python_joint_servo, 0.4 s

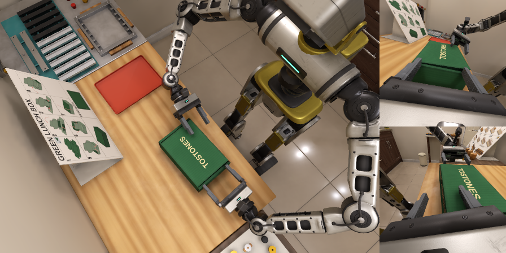R joints 32 55 -60 102 -48 45 -106, 375 -82 86, 1 95 -32, 96 8 26, 75. L joints 52 52 -88 81 -4 53 -123, 438 117 85, 9 -99 -11, -100 -9 0, 100. Torso joints 477. Base. Camera 620 194 1038, -21 -29 -93, -81 58 0
right.servo_j([0.561, 0.957, -1.048, 1.784, -0.840, 0.785, -1.843])
right.gripper.move(0.075)
left.servo_j([0.910, 0.907, -1.530, 1.412, -0.076, 0.933, -2.154])
left.gripper.move(0.100)
torso.move(0.477)
base.move(0.000, 0.000, 0.000)

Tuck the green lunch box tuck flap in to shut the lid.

right.servo_j([0.565, 0.939, -1.066, 1.748, -0.841, 0.806, -1.818])
left.servo_j([0.912, 0.901, -1.546, 1.405, -0.096, 0.915, -2.147])
